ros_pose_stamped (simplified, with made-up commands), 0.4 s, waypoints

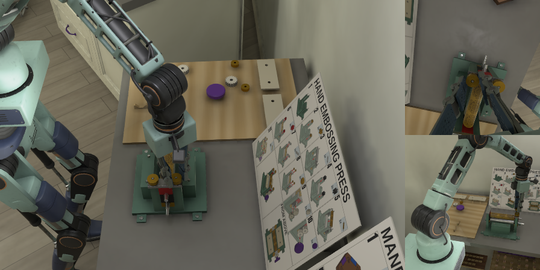R 494 -314 154, 0 0 -100, -87 -50 0, 26. Base. Camera 575 -966 1046, -1 65 -76, 100 -2 -3
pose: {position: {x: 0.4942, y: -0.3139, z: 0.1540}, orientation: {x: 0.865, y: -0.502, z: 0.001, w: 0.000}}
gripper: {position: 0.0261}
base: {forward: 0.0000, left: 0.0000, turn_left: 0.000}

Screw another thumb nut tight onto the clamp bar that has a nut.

pose: {position: {x: 0.4941, y: -0.3143, z: 0.1538}, orientation: {x: 0.555, y: -0.832, z: 0.001, w: -0.001}}
gripper: {position: 0.0140}
base: {forward: 0.0000, left: -0.0003, turn_left: 0.000}
